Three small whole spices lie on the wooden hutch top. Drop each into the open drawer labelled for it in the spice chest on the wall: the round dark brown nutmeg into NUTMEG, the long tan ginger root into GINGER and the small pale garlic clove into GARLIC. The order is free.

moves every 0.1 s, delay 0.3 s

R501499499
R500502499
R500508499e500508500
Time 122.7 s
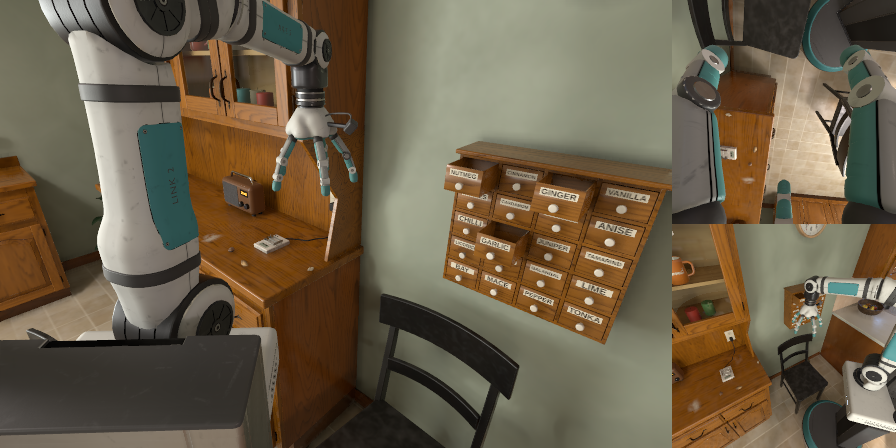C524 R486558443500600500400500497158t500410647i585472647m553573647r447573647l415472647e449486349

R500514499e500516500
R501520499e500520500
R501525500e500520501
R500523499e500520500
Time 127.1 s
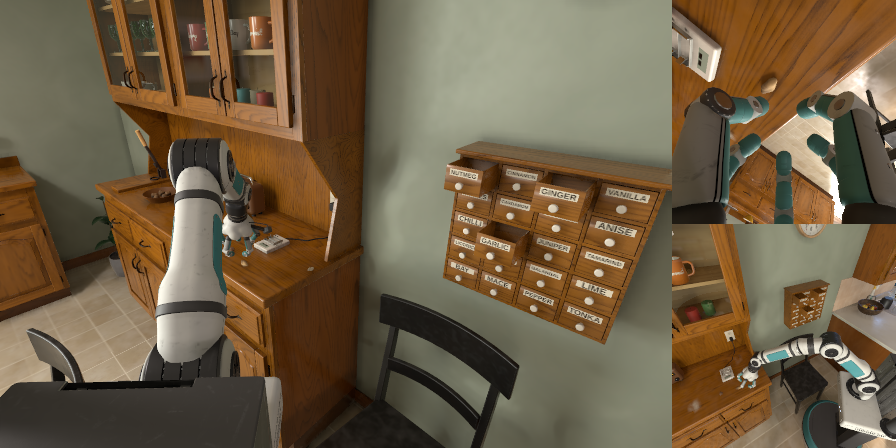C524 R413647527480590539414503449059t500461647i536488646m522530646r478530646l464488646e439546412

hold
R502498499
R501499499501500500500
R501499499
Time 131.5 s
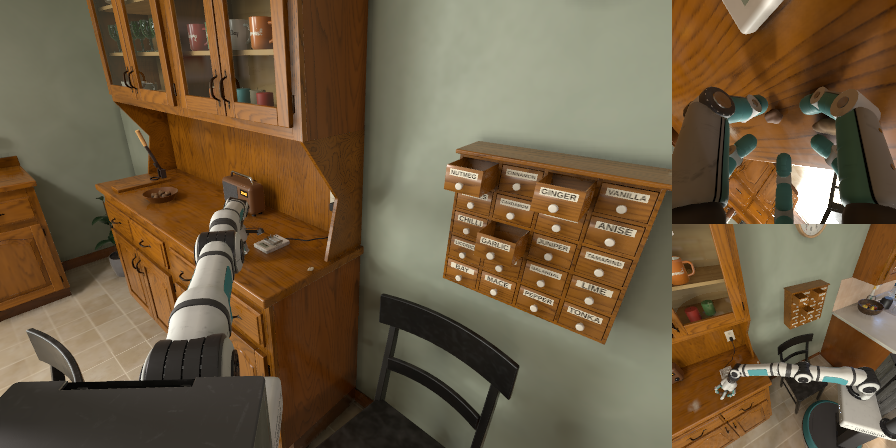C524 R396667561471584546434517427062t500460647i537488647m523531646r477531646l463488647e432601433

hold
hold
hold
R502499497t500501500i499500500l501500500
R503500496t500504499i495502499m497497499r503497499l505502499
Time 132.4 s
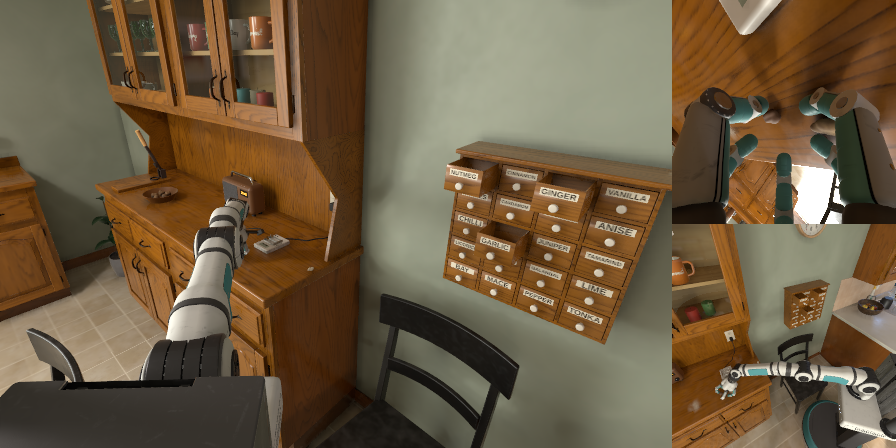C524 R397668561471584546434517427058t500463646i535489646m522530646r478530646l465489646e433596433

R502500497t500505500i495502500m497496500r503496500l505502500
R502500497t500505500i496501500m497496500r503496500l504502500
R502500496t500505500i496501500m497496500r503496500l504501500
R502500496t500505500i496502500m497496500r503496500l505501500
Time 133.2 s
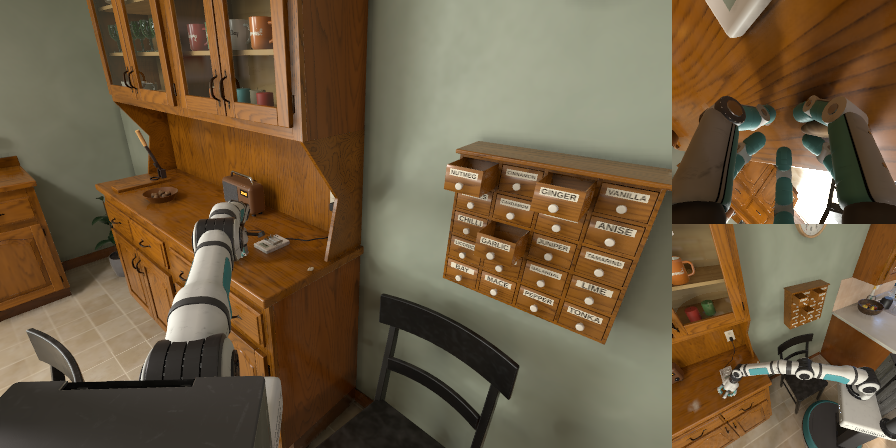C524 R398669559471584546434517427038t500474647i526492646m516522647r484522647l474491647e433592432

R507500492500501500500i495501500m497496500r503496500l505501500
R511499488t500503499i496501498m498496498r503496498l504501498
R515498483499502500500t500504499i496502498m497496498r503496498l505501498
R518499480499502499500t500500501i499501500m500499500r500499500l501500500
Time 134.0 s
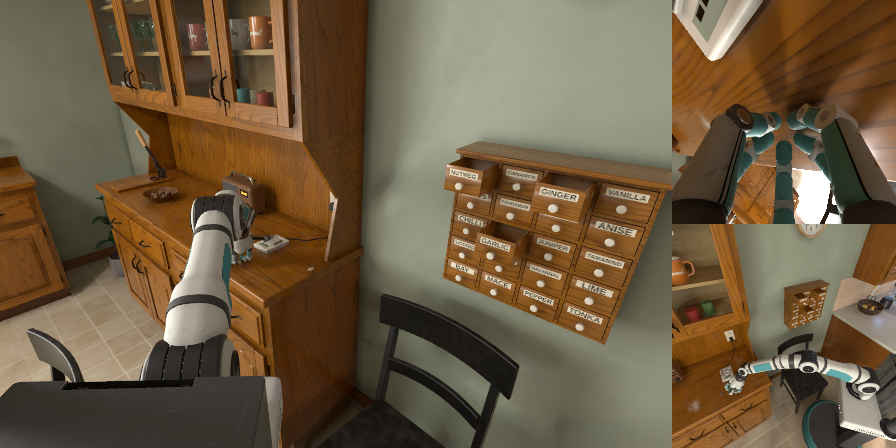C524 R407669550473585546431517429022t500481647i518494646m511516646r488515646l481494646e437574428

R521499477498503499500
R521500478498502500500
R521500478498502500500m501500501
R521499478498503499500
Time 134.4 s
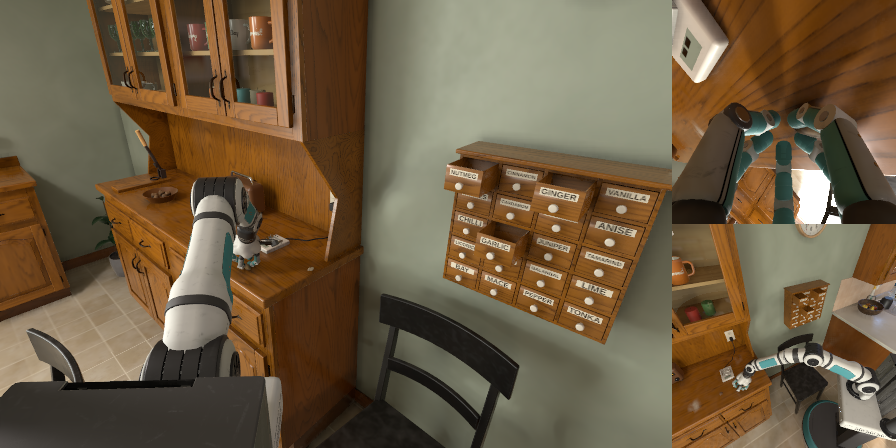C524 R416669540476586545429516432023t500480647i519494647m511516646r488516646l481494646e440564424

R519499479498503499500
R517500482499502499500t500498500i502500500m502501500r499502500l498500500
R513500486499502499500t500495500i506499500m505505500r497505500l495499500
R510499490t500492500i510498500m508509499r495507500l492498500
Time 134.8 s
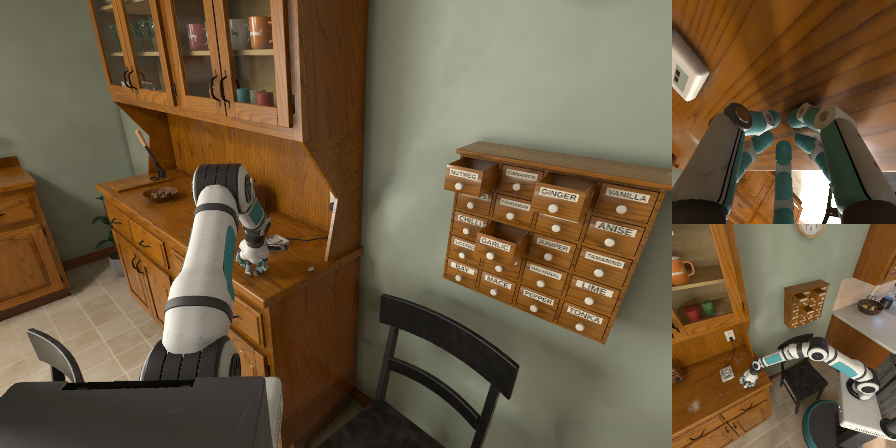C524 R425669531479588543426515434024t500480647i519493647m512517647r488516646l481494646e444556420

Rt500490500i514496500m510512499r494509500l490497500
R502497499i513496500m510511500
R500492500i512496501m508509501
R500485499499500500500i509498501m506507501
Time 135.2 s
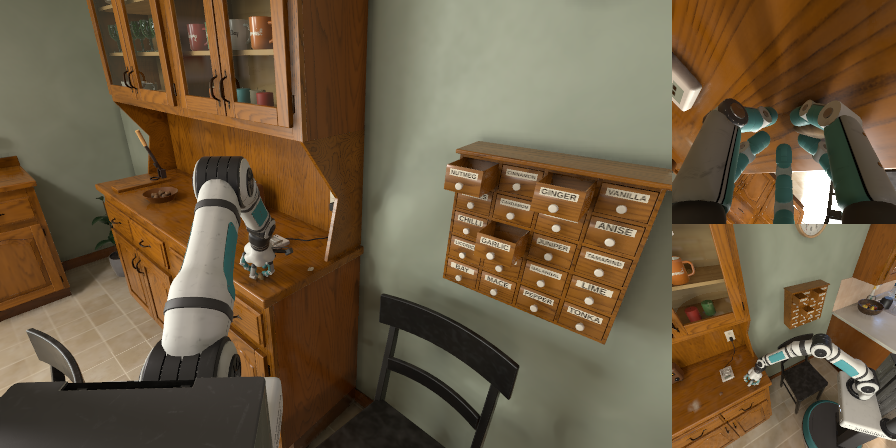C524 R430669527480588543425515435038t500472647i525492646m516522645r484522646l475492646e445553418

R500476495497500499500i500500501m500500501
R499471491493500498500i496501500m496496500
R499468487490500496500i494501500m495495500
R500468484488500495500i496501500
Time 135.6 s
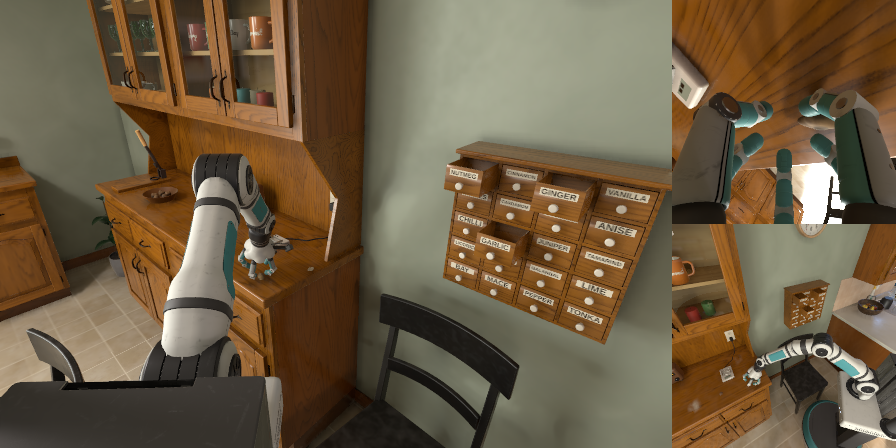C524 R430663527481589541425514435052t500468647i536489647m523531646r481526646l470490646e445550416

R500471485489500495500
R501476488491500496500
R501486493495500498500
hold
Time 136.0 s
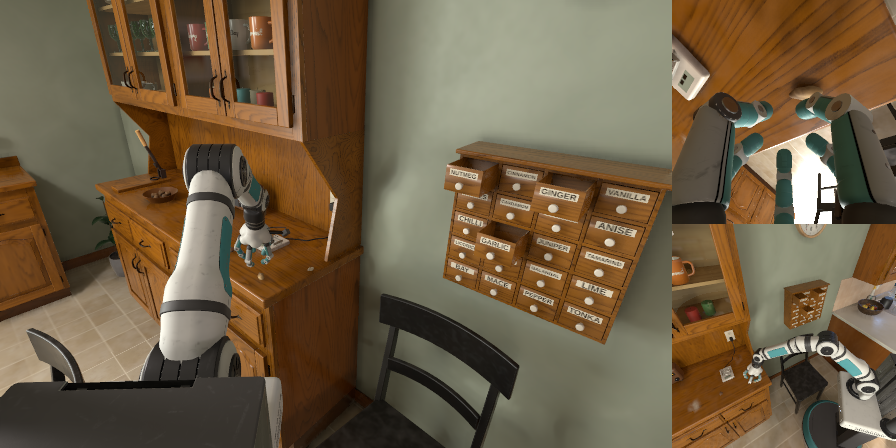C524 R430650520488596527426509433048t500468647i531490647m519526646r481526646l470490646e443545412

hold
hold
hold
R500499499
R500500500
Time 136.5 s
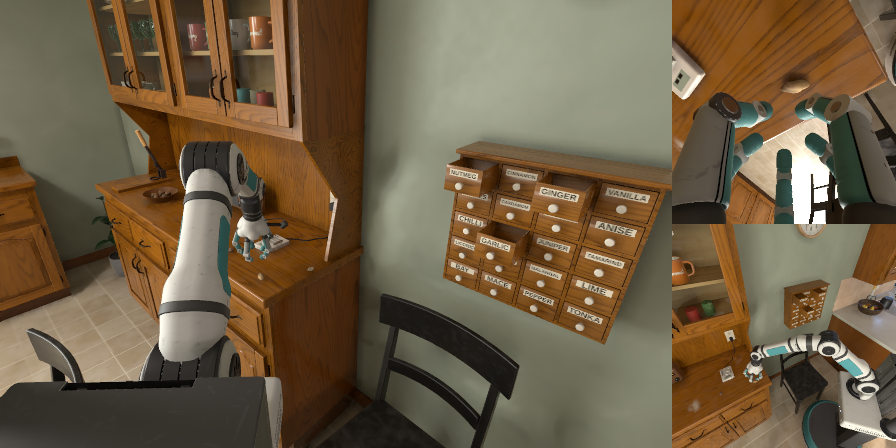C524 R430647519490597522426508433048t500468647i531490647m519526646r481526646l470490646e443545411

hold
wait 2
R494499505502501501500t500496500i503499500m502503500r498503500l496499500
R487499513506502503500t500494500i505498500m503505500r497504500l494498500
R480499521509503504500t500495500r497504500l495498500
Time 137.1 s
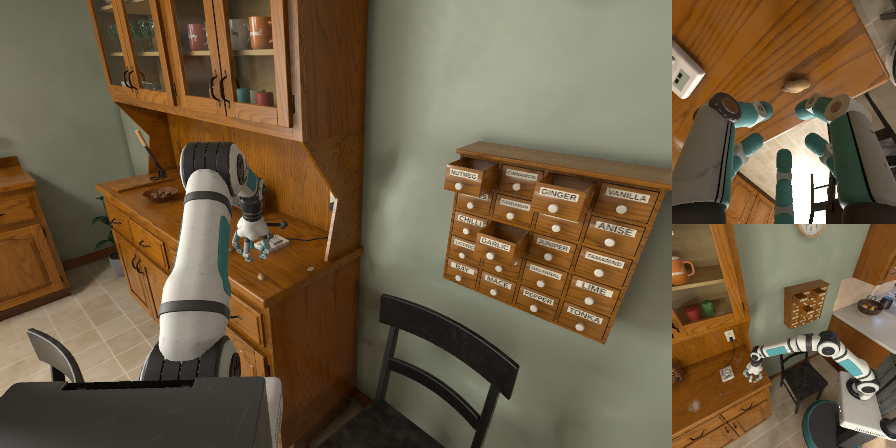C524 R430647519490597522426508433048t500468647i531490647m519526646r481526646l470490646e443545412

R476499526511504504500i503499500
R471499530513504504500
R469500533515505505500
R467500535516505505500
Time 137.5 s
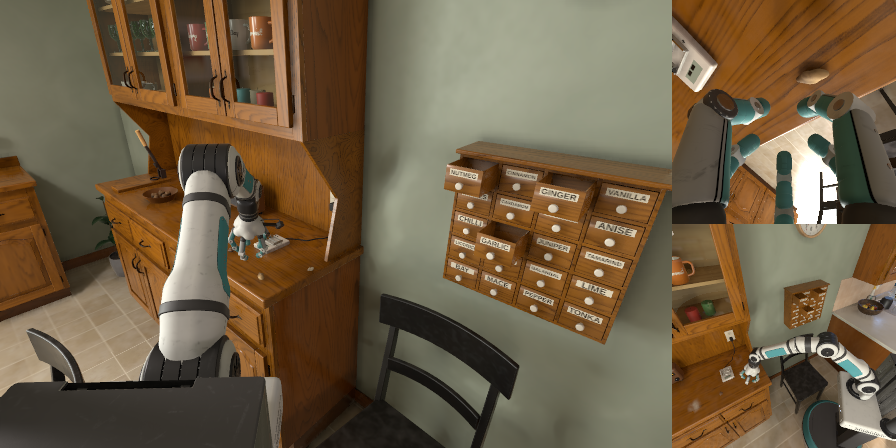C524 R422647526486594532423511437057t500463647i535488647m521530646r479530646l465489646e440548414

R468501536516505505500
R471504538515505505500
R475508540514505504500
R481513541513504503500
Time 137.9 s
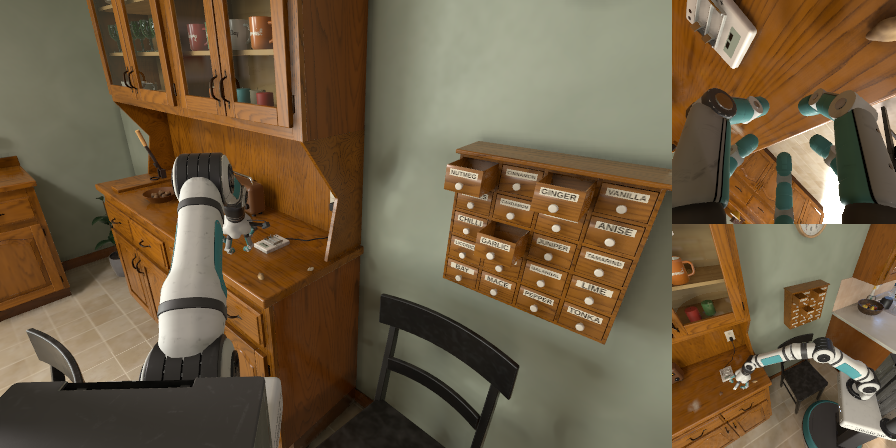C524 R407648542483583552418517445059t500462647i535488647m522531646r478530646l464488646e434555418

R487518540511503502500
R493522533508502502500
R497524526506501501500
R498522520504501501500
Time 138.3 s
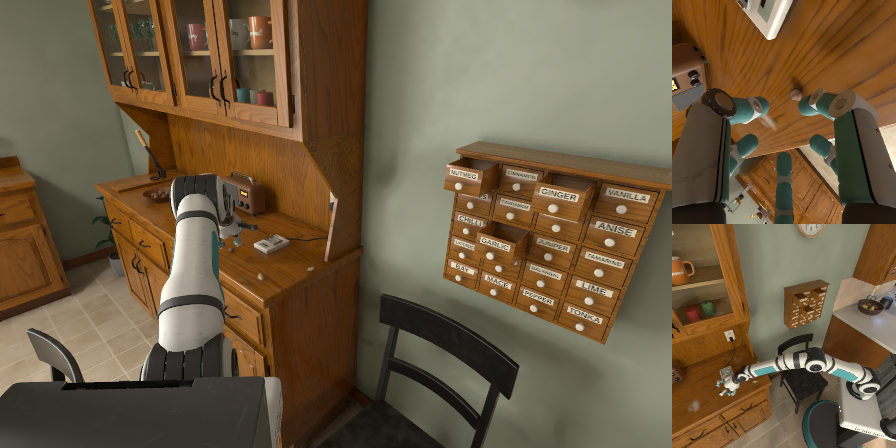C524 R396652560482571568414522455059t500462647i535488647m522531646r478530646l464488646e429572426

R498519515
R499513512
R500507509
R501503504
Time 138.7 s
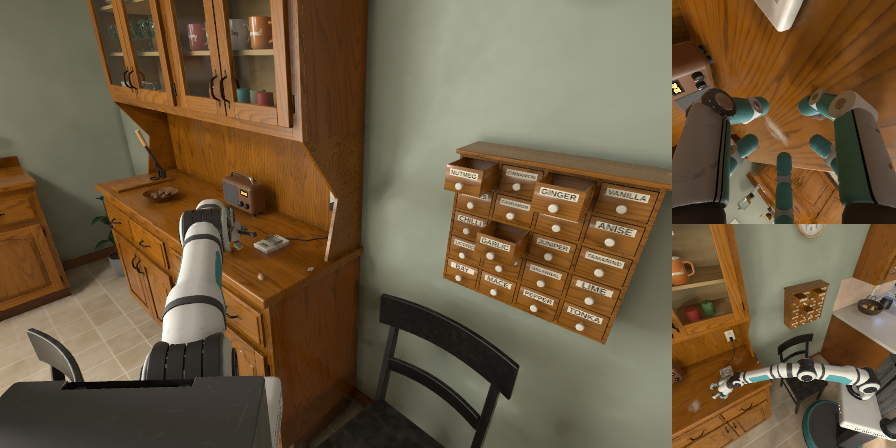C524 R393663572482566573412523458059t500462647i535488647m522531646r478530646l464488646e427593431

hold
hold
hold
hold
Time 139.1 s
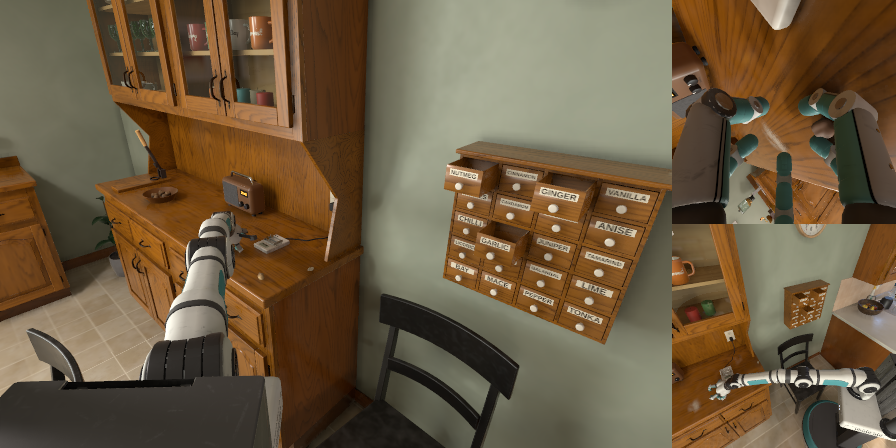C524 R392666576482566573412523458059t500462647i535488647m522531646r478530646l464488646e427605432

hold
R502497497
hold
hold
hold
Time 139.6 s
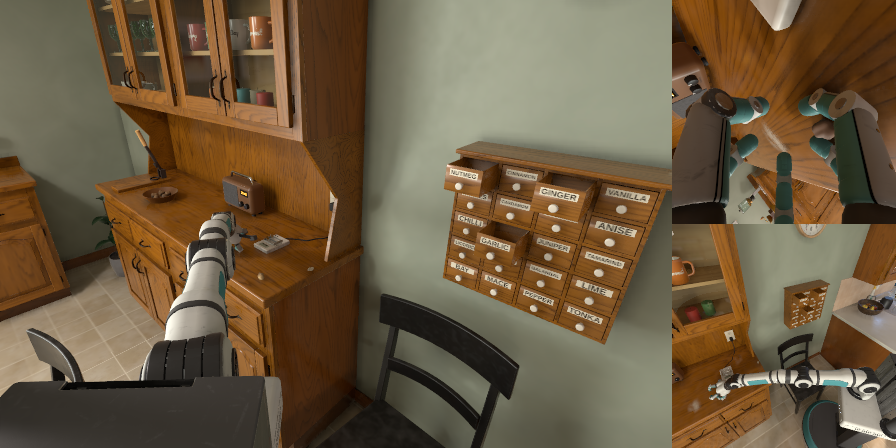C524 R392666575482566573412523458059t500462647i535488647m522531646r478530646l464488646e427604432

R501499497
Rt500502500i498501500m500499500r501499500l501500500
R501499497
R502500497t500504499i495502498m498496499r503496499l505502499
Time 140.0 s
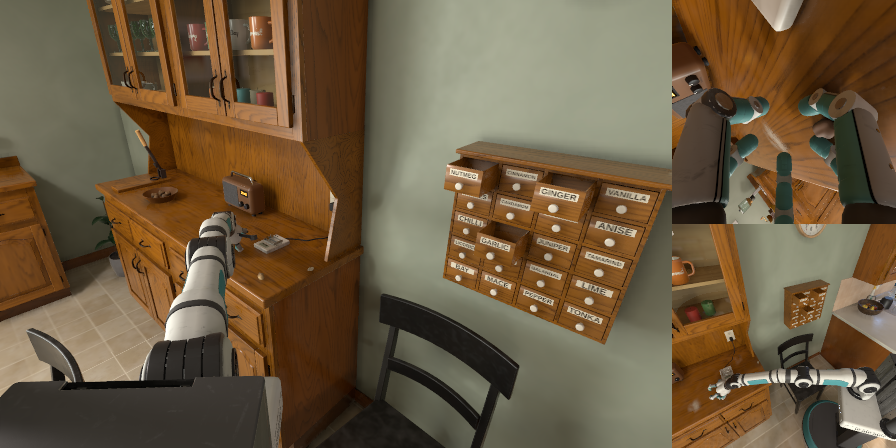C524 R392666575482566573412523458059t500462647i535488647m522531646r478530646l464488646e427603432

R502500496t500503500i497501500m499498500r501498500l502501500
R502500496t500505500i495502500m498497500r502496500l504501500
R501500496i497501501m498498501r502497501l503501501
R501501496t500505500i496501500m498497500r502497500l504501500
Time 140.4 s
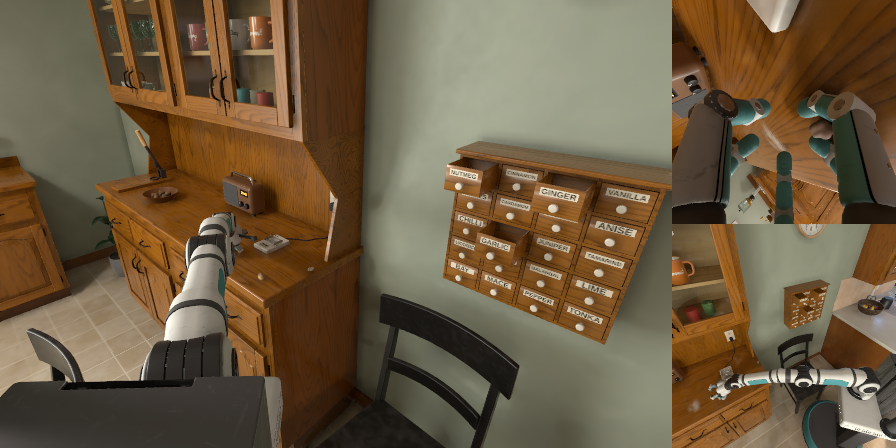C524 R393667575482566573412523458053t500466646i532490646m521528646r480528646l467489646e427601432

R501500497t500505500i495501500m498497500r503496500l504501500
R502501497t500505500i495502500m498496500r503496500l505502500
R502501496t500505500i495502500m498497500r503496500
R502501496t500505500i495502500m498496501r503496500l504502500
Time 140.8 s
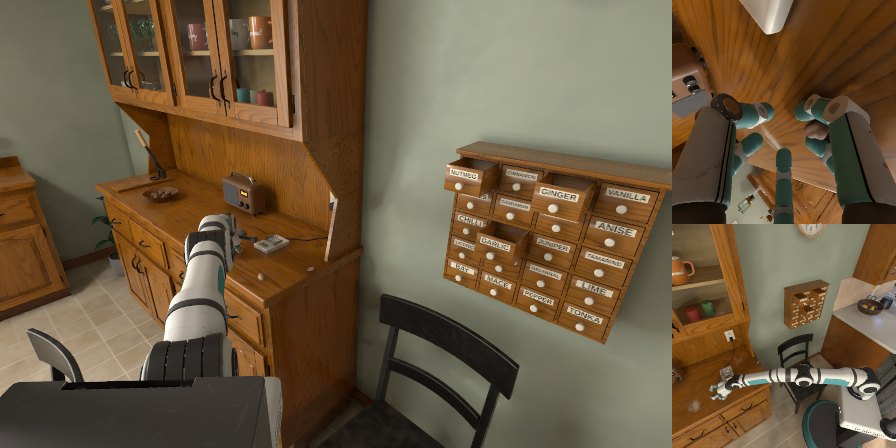C524 R393667574482566573412523458044t500471647i528491647m518526646r482525646l471490646e427600432

Rt500505500i495502500r503496500l505502500
R501501497t500505500i495502500m498496501r503496500l505501500
R501501497t500504500i495502500m498495500r503496500l505501500
R502501496t500503500m498495500r503496500l505501500
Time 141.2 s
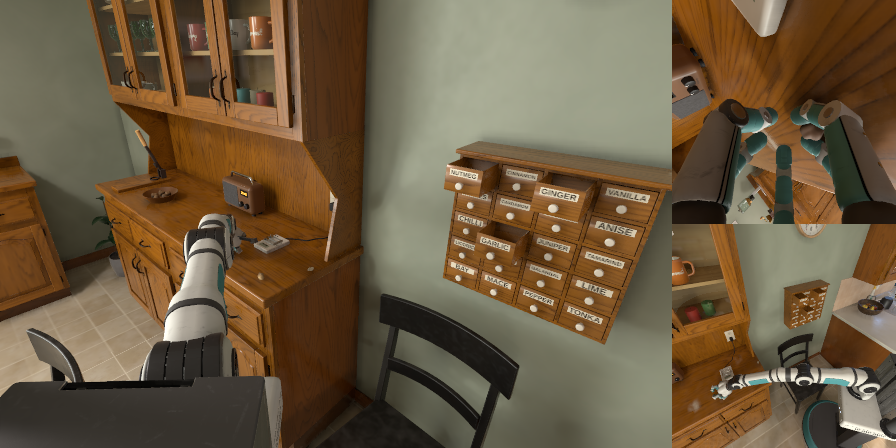C524 R393668573482566573412523458033t500478647i522493647m515522647r485520647l475492647e427598432

R505500492499500499500t500501500i499500500r501498500l503501500
R509499487496501499500t500504499i494502498m499495498r503496498l505502498
R512498482494501499500m499496498r503496498
R513498478492501499500t500500501i499500500m500499500r501499500l501501500
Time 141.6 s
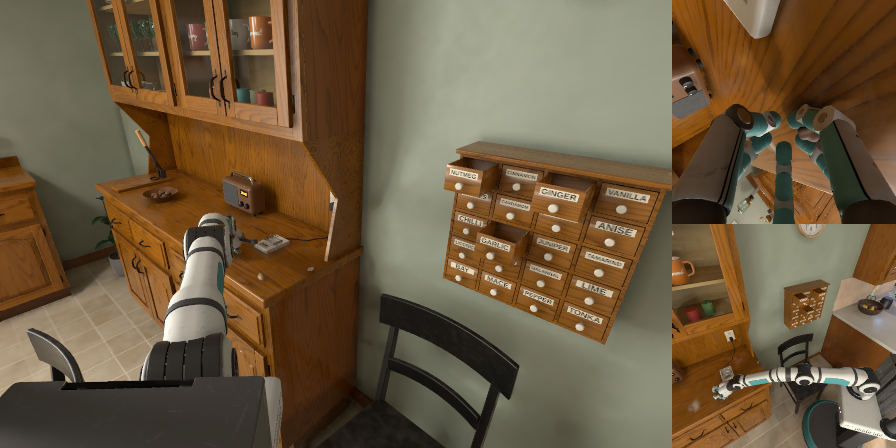C524 R394669571482566573412523458022t500482647i518494647m511517646r488516647l481493647e427595431

R514498476491501499500t500498501i502499501
R515499476492501498500
R516499475492501498500
R517499474492502499500
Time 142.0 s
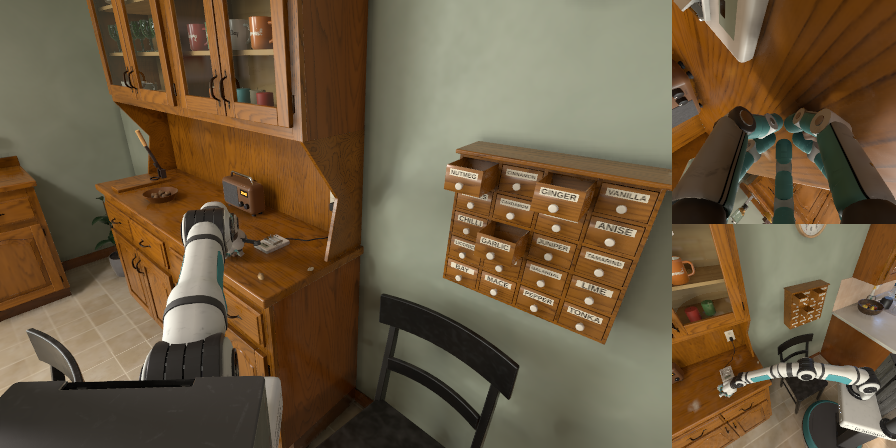C524 R399669563485574565412520457018t500483647i515495646m511515646r490514646l483495646e429583430

R517499474492502499500i501500500
R516499475492501499500
R515499477492501499500
R513499479493502499500t500498500i502499500m500501500r499502500l499499500
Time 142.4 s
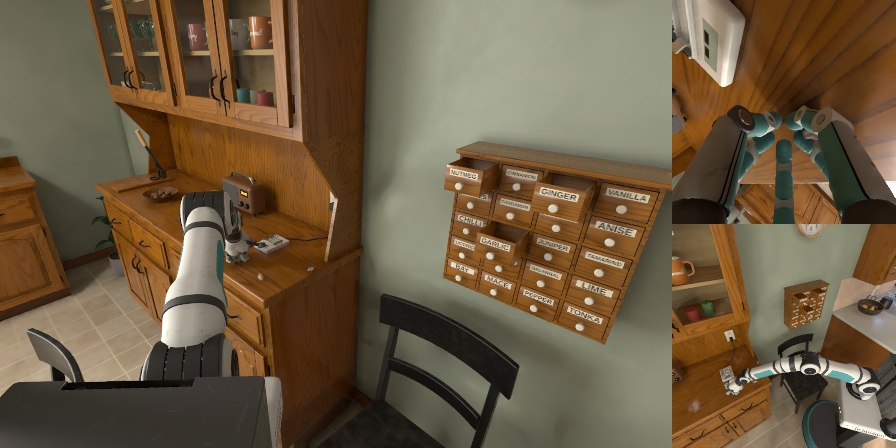C524 R407670552489582556412518457020t500482647i516495647m511515646r490514646l482495646e432572427

R510499484494501499500t500495500i505498500m502504500r497504500l496498500
R508499489496501499500t500492500i508497500m505506500r495507500l492497500
R505499494t500490499i510497500m506509500r494509500l490497500
R502497499499500500500t500491500i511497501m506508501r494508501l491497501
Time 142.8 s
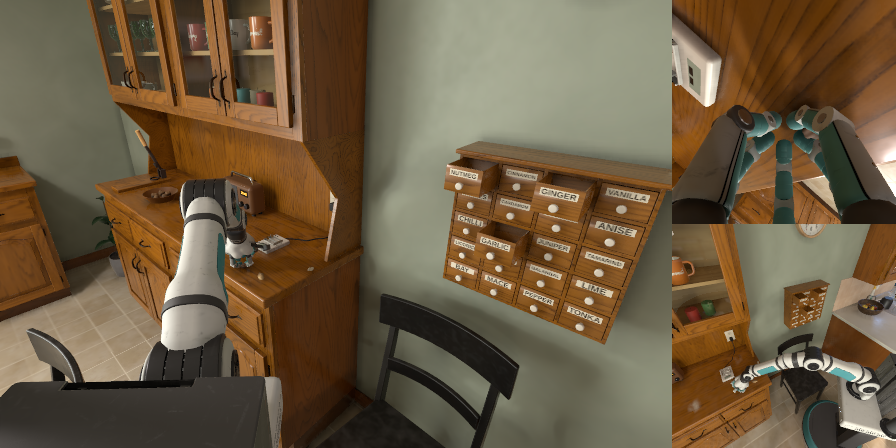C524 R413670543491587548411515457022t500480647i518494647m511516646r489516646l482494646e434566425

R501492501i510497501m506508501r496505500l494498500
R500485500499500500500i508498501m505506501l497499500
R498477499496500500500i503499500m502502500
R497473499493500499500i499500500m500499500
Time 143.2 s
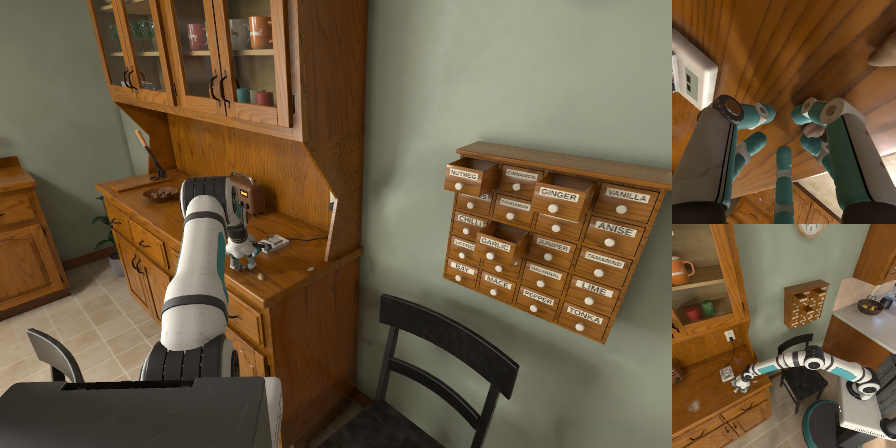C524 R414669542492588546411514457043t500470647i528491647m517524646r483524647l472491647e434565424

R495473499489500498500m499498500
R494475498488500498500i498501500
R495478498489500499500
R497482498491500499500
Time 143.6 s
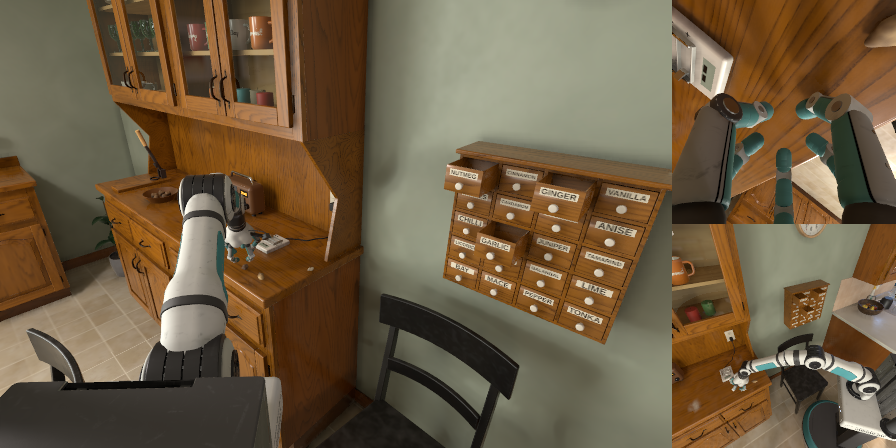C524 R412658542494593537411512456046t500469647i531490647m519526647r482525646l471490647e433566424

R498490498495500500500
R500497498498500500500
hold
hold
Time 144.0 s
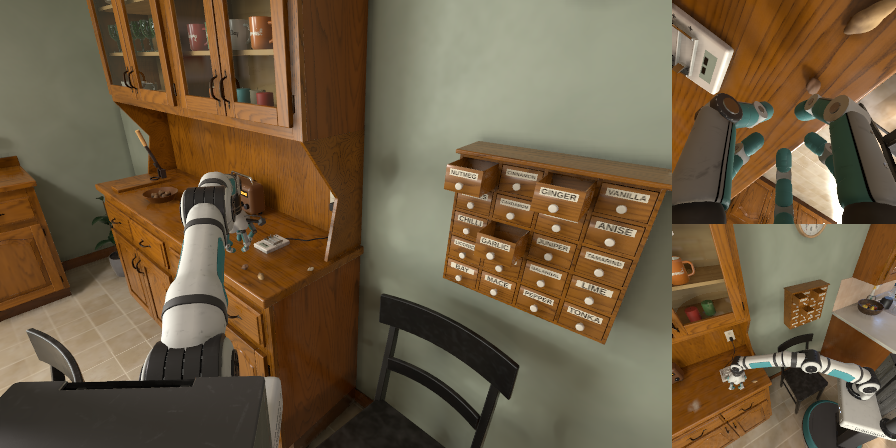C524 R410651541496597524411507454046t500469647i530491647m518525647r482525646l471490647e432572427

hold
hold
hold
R501499499
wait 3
Rt500492503i512496503m505507503r495507503l488496503
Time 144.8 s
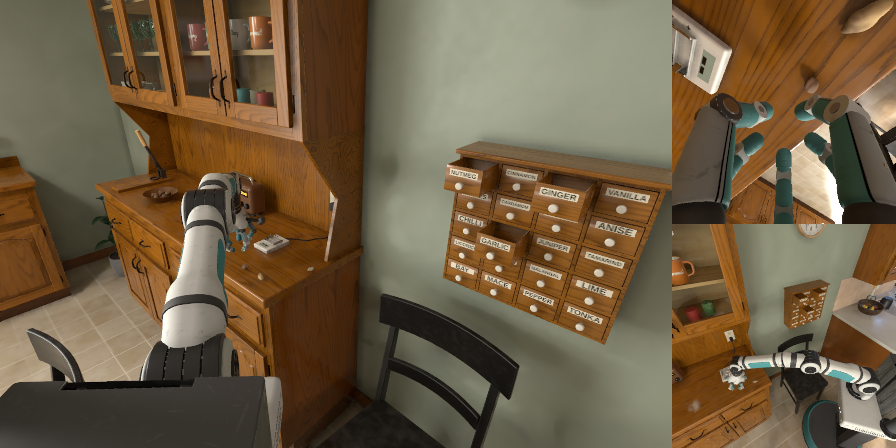C524 R410651541496597524411507454046t500469647i529491647m518525647r482525646l471490647e432573427

Rt500474505i538488505m516522505r484522506l462488505
Rt500455503i563479495m526536503r473538503l437479495
Rt500450497i568478482m527537498r471540498l431478482
Rt500466495i549484479m521530495r479529495l451484479
Rt500483495m512517495
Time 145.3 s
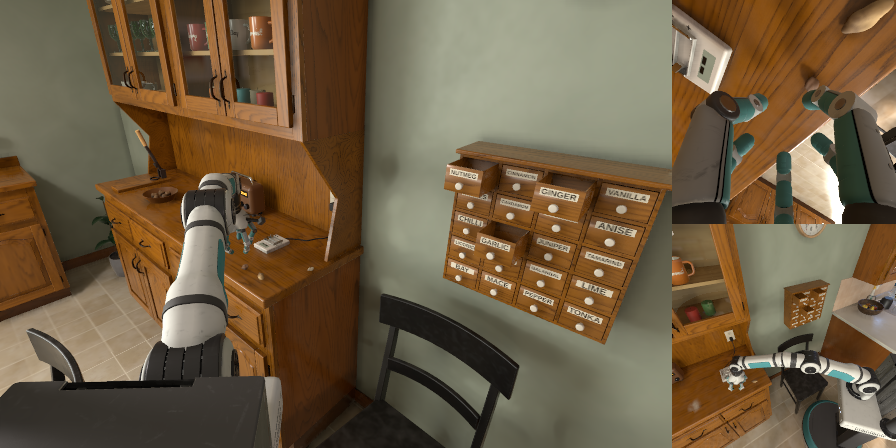C524 R410651541496597524411507454092t500445652i562480652m532543652r468544652l438480652e432573427

Ri511496491r496506497l490497491
Rt500498499i505498495l493498494
Ri503499497l495498495
R501499499500499500500t500505500m499499500r500499500
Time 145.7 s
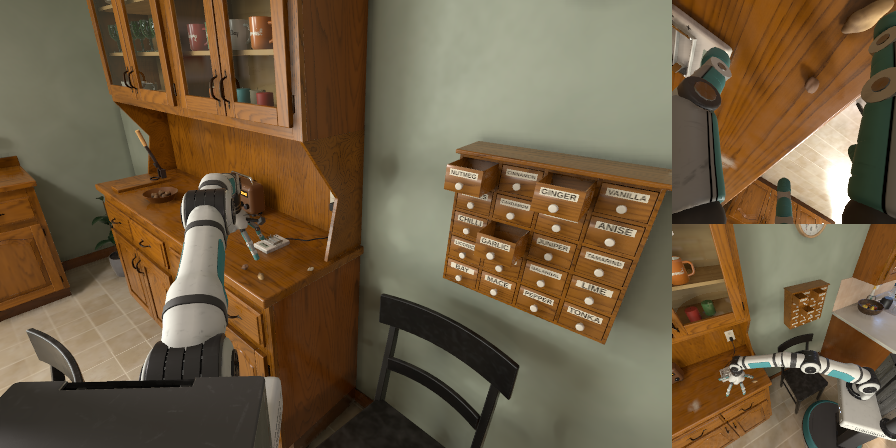C524 R410651541496597524411507454158t500411647i610464632m552572647r448572647l392465634e432573427

R501501498500497499500t500511500m497496500r503496500
R503505497499494499500t500512500m495493500r505493500
R504507496498491498500t500510500m494492500r506492500
R504509495497489497500t500507500m494491500r506492500
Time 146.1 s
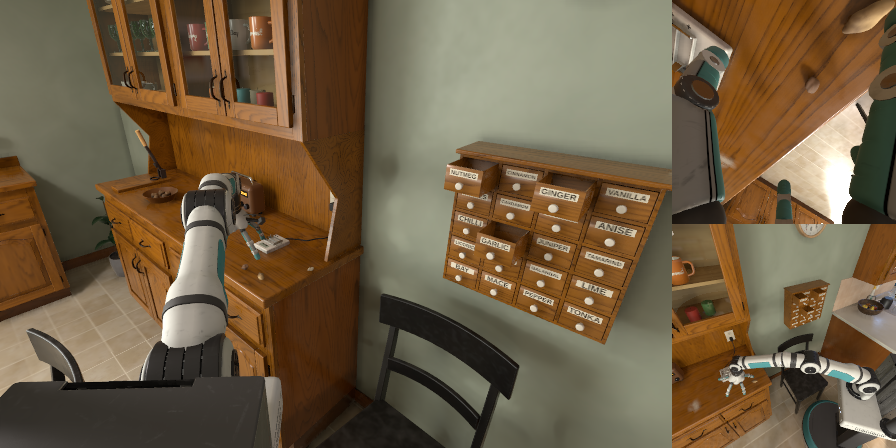C524 R410652541496597523412508453157t500415647i613463629m551571647r448571647l391464632e432574427

R504510495497488497500t500505500m494491500r506492500
R505511495497487497500t500504500m494491500r506491500
R505511495497487498500t500504500m494491500r506491500
R505510494497487498500t500506500m493491500r506491500
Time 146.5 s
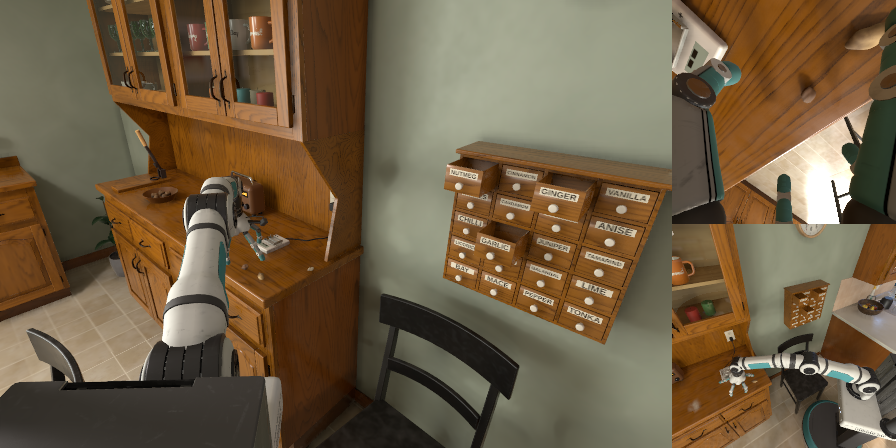C524 R412656540497598519422509439133t500426647i613463629m544560647r456561647l391464633e432577429

R505511494498487498500t500507500m493491500r507491500
R505511495498487498500t500507500m493491500r507491500
R505511495497487498500t500507500m493491500r507491500
R505510495497487498500t500508500m493491500r507491500
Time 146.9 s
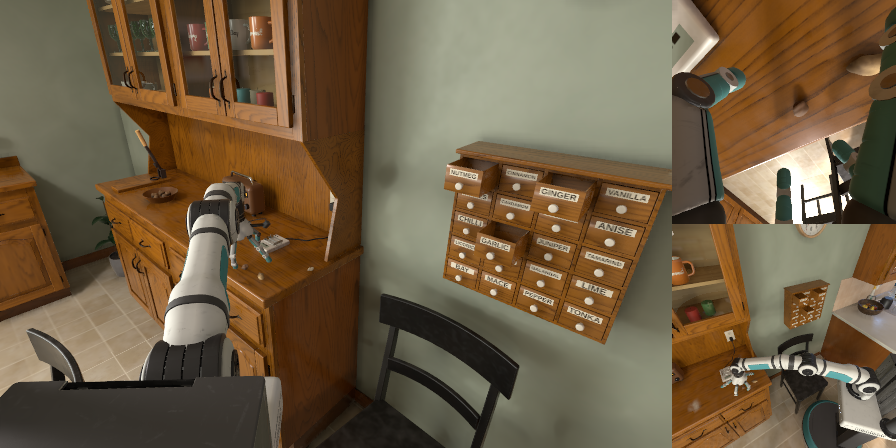C524 R413662538497599514436509424111t500433647i613463629m536550647r463550647l391464633e433580430

R504509495497489498500t500508500m493491499r507491500
R503507496498491499500t500508500m493490495r507490496
R503507496498492499500t500509500m493490491r507490492
R503504496499494499500t500510500m494491489r507491489
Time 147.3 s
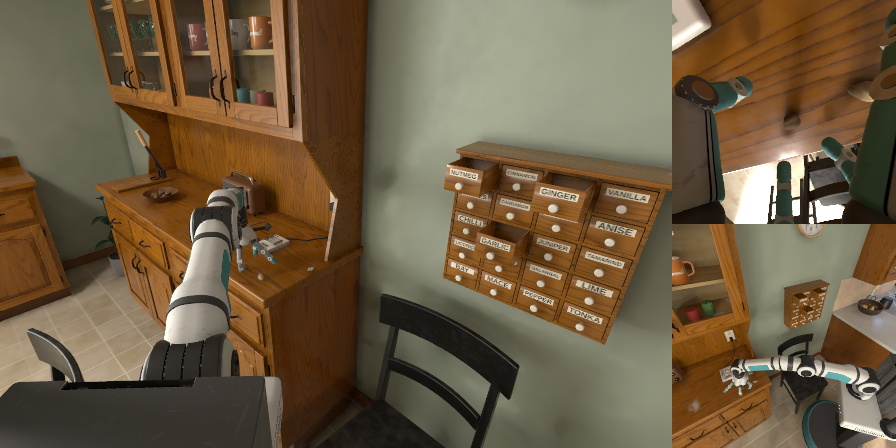C524 R415666536498600509452507412088t500442647i613463629m528540647r471540647l391464633e433586431

R502502497499497500500t500511497m494492490r506491489
Rt500511493m497496494r506492493
R501499498500500500500t500511490m497496497r502497496
Rt500511489m498497499r502497499
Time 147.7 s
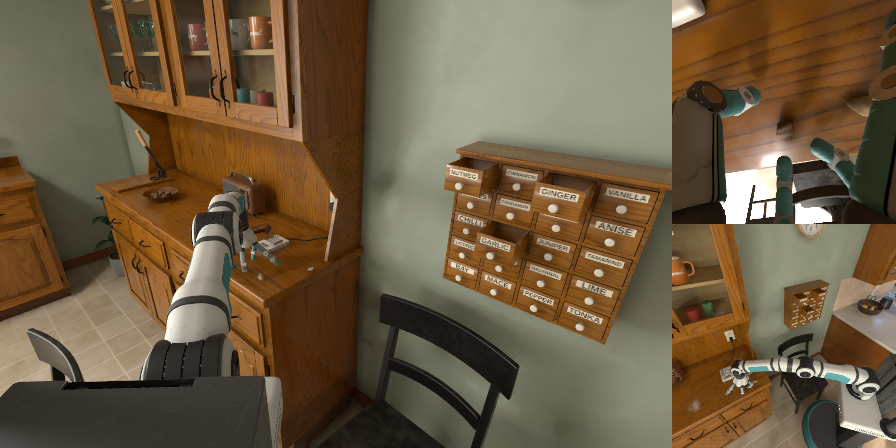C524 R416669535499600507461506408060t500454646i613463629m520528636r480528636l391464633e433588432

Rt500511492
Rt500506499i499500501m499498499r502497499l497499497
Rt500506500i496501504m495493496r505492496l499500499
Rt500497500i501500500m499499500r500499500l496499496
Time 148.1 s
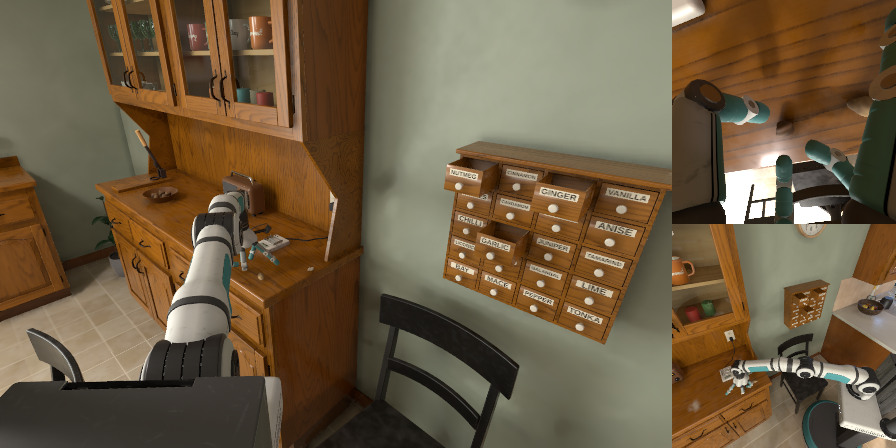C524 R416669535499600507461506408044t500468634i613463629m517524633r483523633l391464633e433588432

Rt500500498i501500499r499502501l496499496
Rt500502498m501501502r499503502l496499496
R501500498500502500500t500502499m501502501r499502501
R501503497499505500500i503499497
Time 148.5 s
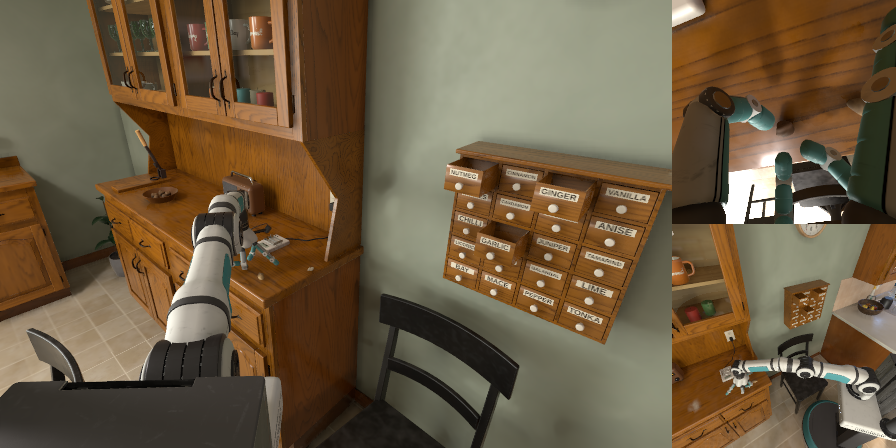C524 R416669535499600507461506408038t500470634i612464630m515521632r485520632l391465633e433588432

R500508497499505500500
R500512498499504500500l494498494
R501513499
R501511499l496499496
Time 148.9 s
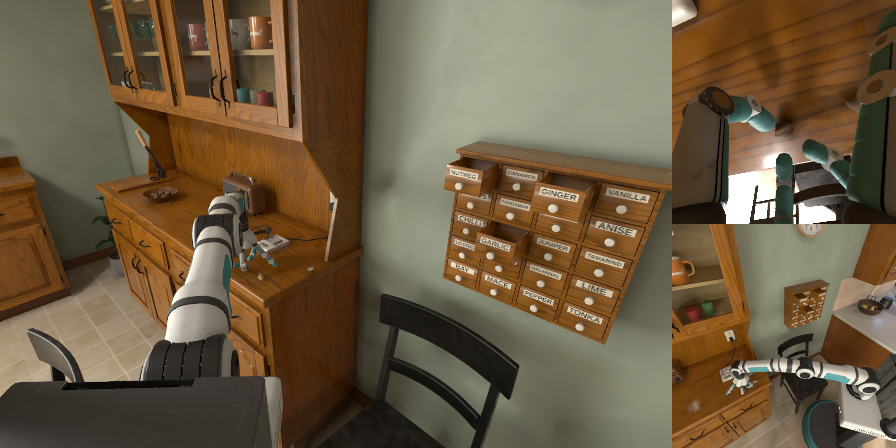C524 R416671535499600506456505410039t500472633i611464631m516523633r484522633l392465633e433590432

R501506498l496499496
hold
Rt500501500i501500499m500500501r501500500l497499497
Rt500505500m498497501r503497500
